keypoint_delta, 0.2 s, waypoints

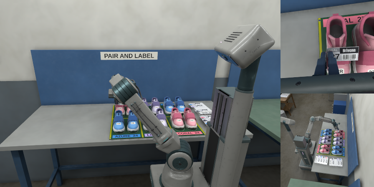R -167 496 1183, -11 86 49, 99 7 11, 4. Base. Camera 585, 0 34 94, 100 -1 0

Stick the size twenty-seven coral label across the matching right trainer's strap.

R500500500496499499504500500 B500500500
